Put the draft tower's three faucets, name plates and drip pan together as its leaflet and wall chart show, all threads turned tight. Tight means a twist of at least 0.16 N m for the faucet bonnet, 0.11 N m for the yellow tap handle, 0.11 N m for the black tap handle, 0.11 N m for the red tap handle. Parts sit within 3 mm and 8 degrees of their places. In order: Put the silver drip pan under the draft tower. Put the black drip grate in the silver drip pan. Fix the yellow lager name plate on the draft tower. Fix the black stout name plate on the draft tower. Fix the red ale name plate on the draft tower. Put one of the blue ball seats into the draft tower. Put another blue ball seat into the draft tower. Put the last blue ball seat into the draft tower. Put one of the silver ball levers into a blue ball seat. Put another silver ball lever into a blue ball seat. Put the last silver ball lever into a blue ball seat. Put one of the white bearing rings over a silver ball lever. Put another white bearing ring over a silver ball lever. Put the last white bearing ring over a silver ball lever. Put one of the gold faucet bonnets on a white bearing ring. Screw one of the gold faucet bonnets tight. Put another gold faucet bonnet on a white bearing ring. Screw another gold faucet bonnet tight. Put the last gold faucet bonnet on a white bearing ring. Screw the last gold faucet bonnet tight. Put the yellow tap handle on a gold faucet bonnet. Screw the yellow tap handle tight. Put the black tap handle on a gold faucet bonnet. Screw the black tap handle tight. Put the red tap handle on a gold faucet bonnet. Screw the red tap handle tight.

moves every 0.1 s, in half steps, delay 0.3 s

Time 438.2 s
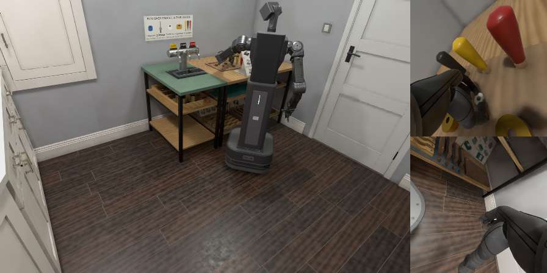C533 R717767748516598488512510599081t513490603i518589604m503590605r489590602l476588586e696664686 L590688900500600502476502403008t515476590i515448592m506463554r492467549l482466544e551645809

L501470498r500499499
L501470498
L501474498
hold
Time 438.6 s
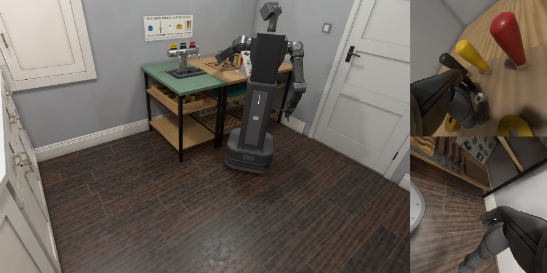C533 R717767748516598488512510599081t513490603i518589604m503590605r489590602l476588586e696664686 L590685900500600502476502403008t515476590i515448592m505462553r492466548l482465543e551645809

hold
hold
hold
R501498498 L501496498
